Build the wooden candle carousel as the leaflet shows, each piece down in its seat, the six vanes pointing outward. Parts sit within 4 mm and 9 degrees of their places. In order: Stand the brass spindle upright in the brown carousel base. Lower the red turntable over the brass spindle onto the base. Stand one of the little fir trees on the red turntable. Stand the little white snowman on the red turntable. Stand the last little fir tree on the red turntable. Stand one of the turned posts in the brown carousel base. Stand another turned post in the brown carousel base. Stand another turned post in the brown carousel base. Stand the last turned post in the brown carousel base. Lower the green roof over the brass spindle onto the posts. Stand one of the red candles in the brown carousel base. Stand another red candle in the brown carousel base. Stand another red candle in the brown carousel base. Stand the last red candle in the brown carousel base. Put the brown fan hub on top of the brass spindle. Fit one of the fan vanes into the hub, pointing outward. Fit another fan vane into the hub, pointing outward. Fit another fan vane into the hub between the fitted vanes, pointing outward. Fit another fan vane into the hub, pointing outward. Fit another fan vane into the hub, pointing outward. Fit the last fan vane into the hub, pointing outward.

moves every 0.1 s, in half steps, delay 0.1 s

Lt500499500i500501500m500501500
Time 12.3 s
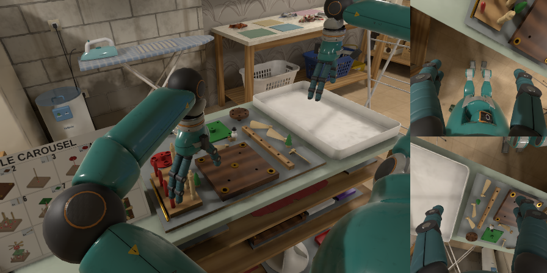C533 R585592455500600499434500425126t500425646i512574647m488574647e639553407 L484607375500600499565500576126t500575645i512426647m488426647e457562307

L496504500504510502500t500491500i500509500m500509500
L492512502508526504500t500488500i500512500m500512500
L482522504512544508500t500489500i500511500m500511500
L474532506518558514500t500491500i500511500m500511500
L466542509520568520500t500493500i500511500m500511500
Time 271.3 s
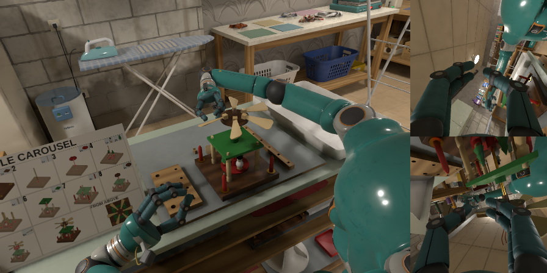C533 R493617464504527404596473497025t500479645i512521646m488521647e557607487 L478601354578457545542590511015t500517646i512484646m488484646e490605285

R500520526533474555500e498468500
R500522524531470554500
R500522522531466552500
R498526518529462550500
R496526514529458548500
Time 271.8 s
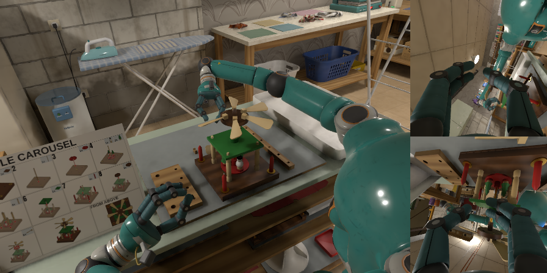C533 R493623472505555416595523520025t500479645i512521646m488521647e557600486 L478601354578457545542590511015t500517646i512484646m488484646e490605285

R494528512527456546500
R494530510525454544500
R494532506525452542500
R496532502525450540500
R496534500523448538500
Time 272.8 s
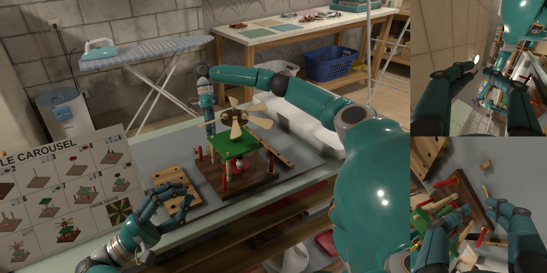C533 R491641475506589455505545589025t500479645i512521646m488521647e561602489 L478601354578457545542590511015t500517646i512484646m488484646e490605285

R504522498510468516500
R502512498506482508500
hold
hold
hold
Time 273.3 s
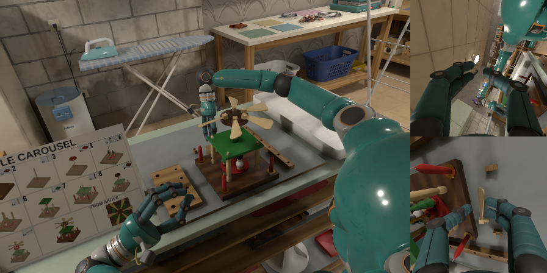C533 R492647474504594466470534589025t500479645i512521646m488521647e564602490 L478601354578457545542590511015t500517646i512484646m488484646e490605285

R502512498
R504524496
R502530496498502500500
R500528496
R502524496
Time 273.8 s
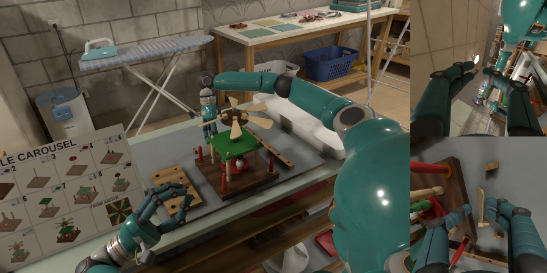C533 R492652474503594465471534589025t500479645i512521646m488521647e565604490 L478601354578458545542590511015t500517646i512484646m488484646e490605285

R502522496
R500514498
hold
hold
Rt500503500i500496500m500496500
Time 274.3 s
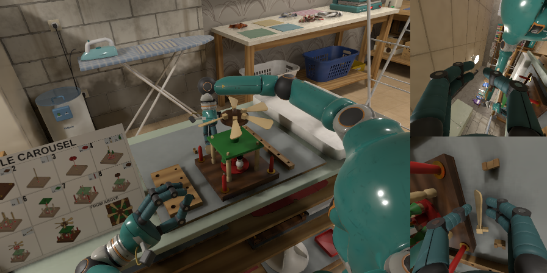C533 R492656473503594465471534589025t500479645i512521646m488521647e565606491 L478601354578458545542590511015t500517646i512484646m488484646e490605285

Rt500504500i500495500m500495500
Rt500504500m500495500
Rt500504500i500495500m500495500
Rt500504500i500495500m500495500
Rt500504500i500495500m500495500
Rt500504500i500495500m500495500
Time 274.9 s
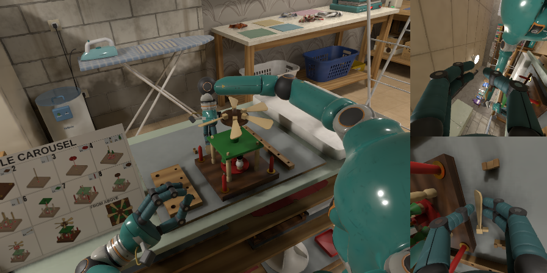C533 R492656473503594465471534589014t500484645i512515647m488515647e565606491 L478601354578457545542590511015t500517646i512484646m488484646e490605285

Rt500504500i500495500m500495500
Rt500504500i500495500m500495500
Rt500504500i500495500m500495500
Rt500504500i500495500m500495500
Rt500504498i500497498m500496498
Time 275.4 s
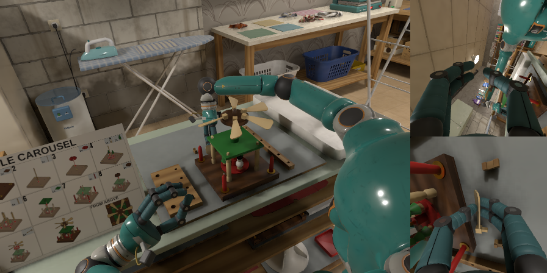C533 R492656473503594465471534589001t500490645i512508647m488508647e565606491 L478601354578457545542590511015t500517646i512484646m488484646e490605285

Rt500514493i500490495m500489494
Rt500522487i500484491m500483490
Rt500523486i500483491m500482490
Rt500523487i500482491
hold
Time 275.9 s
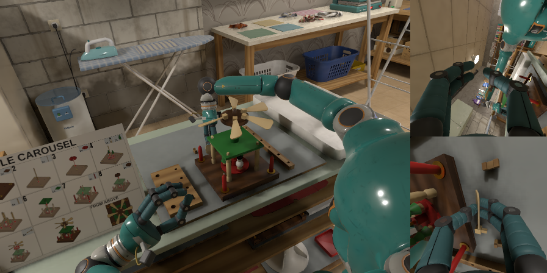C533 R492656473503594465471534589000t500492644i512506646m488506646e565606491 L478601354578457545542590511015t500517646i512484646m488484646e490605285

hold
R500478500
R498454500e494476498
R492438498498502496500
R484428494496504490500
R478412488494506484500
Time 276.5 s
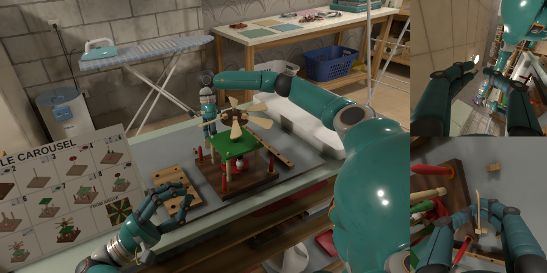C533 R492648473504593464472535589000t500492644i512506646m488506646e564602490 L478601354578458545542590511015t500517646i512484646m488484646e490605285

R478398484492506482500e435454463
R484388480490510484500e449428463 Le500498500
R492384480490514486500e465420465
R496386478486518490500e479420466
R496386474480522494500e496420470
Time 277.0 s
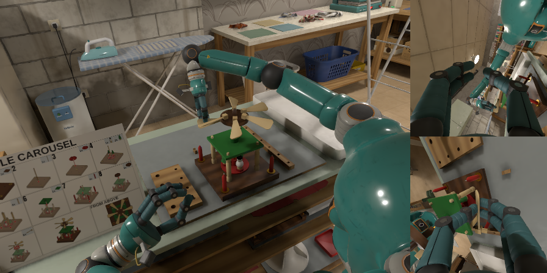C533 R487623469513590458484544588000t500492644i512506646m488506646e550588481 L478601354578457545542590511015t500517646i512484646m488484646e490605285

R498394470470530500500e516446490
R497400466462536511500
R500430470456536515500
R498450472450536521500
R500472478446534523500
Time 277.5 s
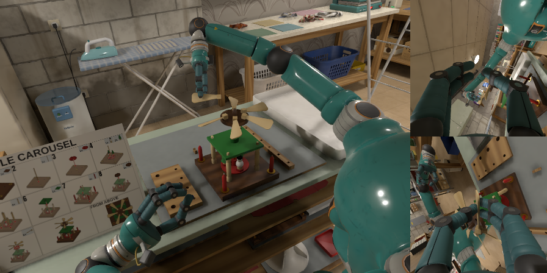C533 R486592459495572431506569572000t500492644i512506646m488506646e557576481 L478601354578457545542590511015t500517646i512484646m488484646e490605285

R504488482446530523500
R508502486444528525500
R512512490442524527500
R518522496442520527500
R522530500442518525500
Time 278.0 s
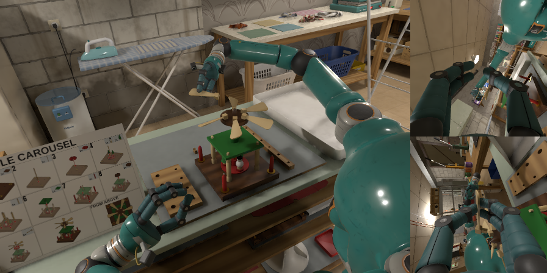C533 R486588454464531412504595531000t500492644i512506646m488506646e582585493 L478601354578457545542590511015t500517646i512484646m488484646e490605285

R528536504442516525500
R532538507446512525500
R524536510462508519500
R512532508480504510500
R506520502492500504500
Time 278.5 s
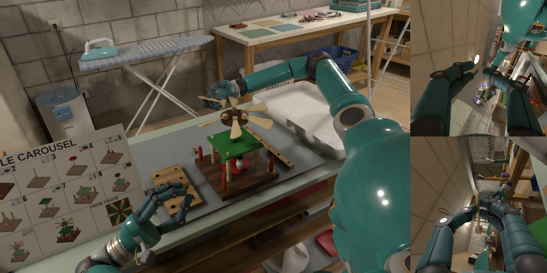C533 R493596455450474417483596480000t500492644i512506646m488506646e593588495 L478601354578458545542590511015t500517646i512484646m488484646e490605285

hold
hold
hold
R500506498
R500510496502500500500
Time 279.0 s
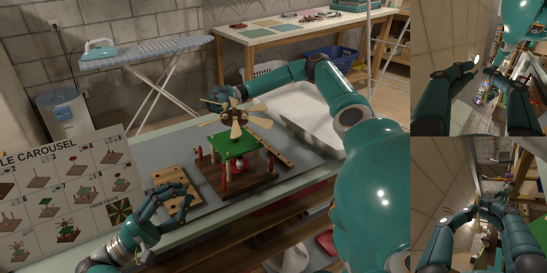C533 R494599456451470418481595476000t500492644i512506646m488506646e592589495 L478601354578458545542590511015t500517646i512484646m488484646e490605285

R500510498
R500508500502502500500
R500510500
R500508500
R500506500
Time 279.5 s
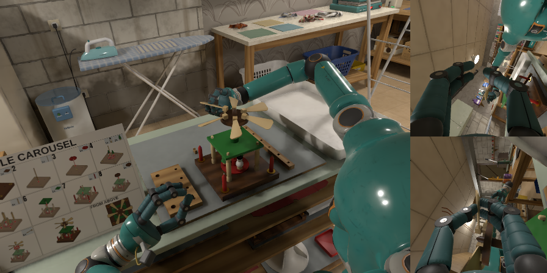C533 R494602455450471418481596478000t500492644i512506646m488506646e592590495 L478601354578457545542590511015t500517646i512484646m488484646e490605285

hold
R500500500
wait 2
R500504502500502500500
R502508504500504500500
R502510502500504500500
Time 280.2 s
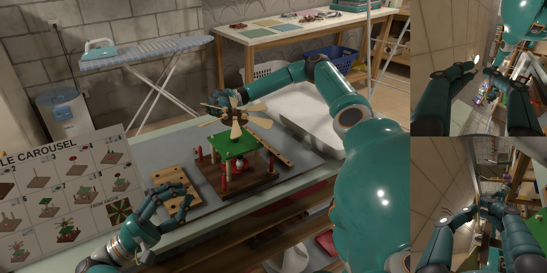C533 R494603456449471419481596478000t500492644i512506646m488506646e592590495 L478601354578457545542590511015t500517646i512484646m488484646e490605285

R502510502500504500500
hold
hold
hold
R500502500
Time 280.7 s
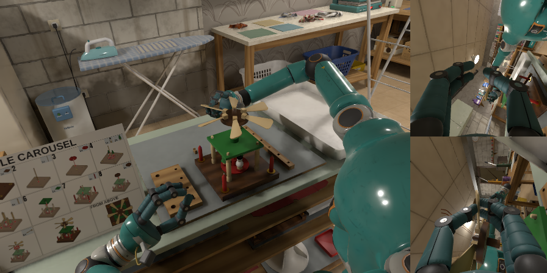C533 R495604456447471420480596478000t500492644i512506646m488506646e593590495 L478601354578457545542590511015t500517646i512484646m488484646e490605285

R500502502
R500502502500500498500
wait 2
Rt500517491i500486493m500487494
Rt500506497i500495498m500495498
Rt500499500i500501500m500501500
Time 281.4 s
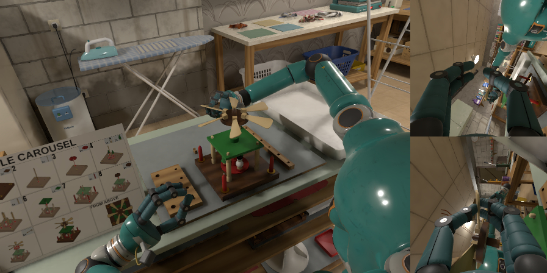C533 R495605456447471420481596478000t500492644i512506646m488506646e593590495 L478601354578457545542590511015t500517646i512484646m488484646e490605285

Rt500498500i500502500m500502500
Rt500497500i500503500m500503500
Rt500496500i500504500m500504500
Rt500493500i500507500m500508500
Rt500496500
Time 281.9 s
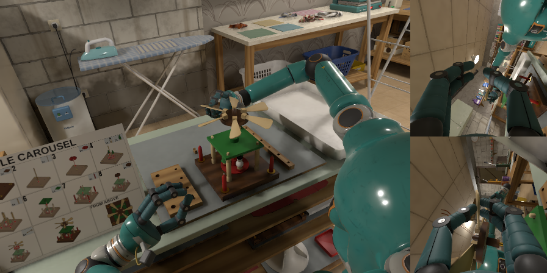C533 R495605456447471420481596478003t500488645i512509646m488508646e593590495 L478601354578457545542590511015t500517646i512484646m488484646e490605285

hold
hold
Rt500499500i500501500
hold
hold
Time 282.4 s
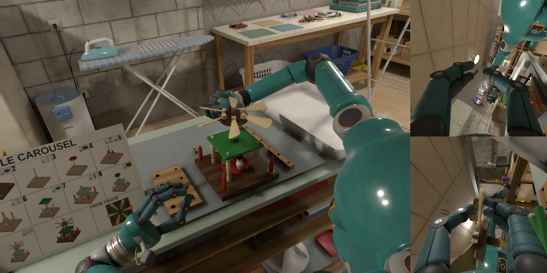C533 R495605456447471420481596478015t500484645i512515646m488516646e593590495 L478601354578457545542590511015t500517646i512484646m488484646e490605285

R512506516
R523512536
R521514554498500502500
R513512564494502502500
R495502580492502502500
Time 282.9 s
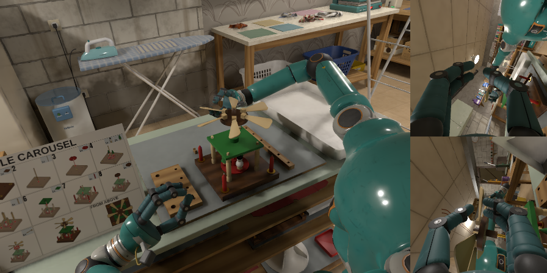C533 R498606462447471420481596478016t500483645i512515646m488516646e594590495 L478601354578458545542590511015t500517646i512484646m488484646e490605285

R480490592494502504500e460528503
R469482591498500502500e448530501
R467476579502498500500e444528497
R475482558504498496500
R485488538506500496500
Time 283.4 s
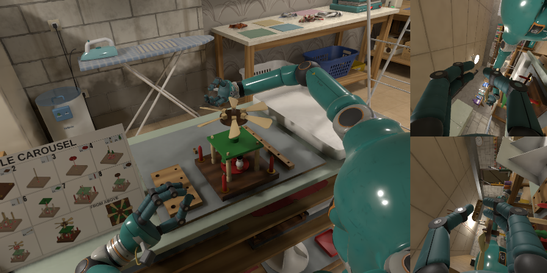C533 R494605484447468422479595475016t500483645i512515646m488516646e583597495 L478601354578458545542590511015t500517646i512484646m488484646e490605285

R494492520
hold
hold
R500500500500500500500
hold
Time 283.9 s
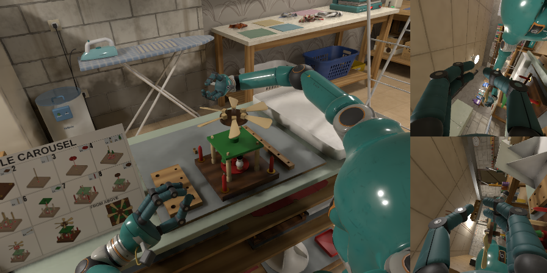C533 R491602491447471420481596478016t500483645i512515646m488516646e579599495 L478601354578458545542590511015t500517646i512484646m488484646e490605285

hold
hold
hold
hold
hold
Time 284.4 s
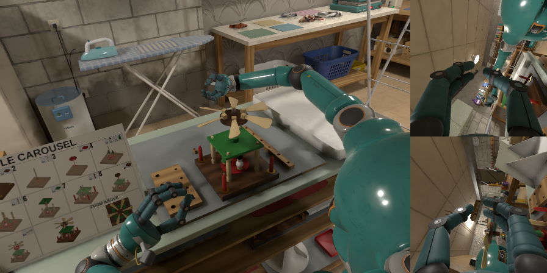C533 R491602491447471420481596478016t500483645i512515646m488516646e579599495 L478601354578457545542590511015t500517646i512484646m488484646e490605285

done
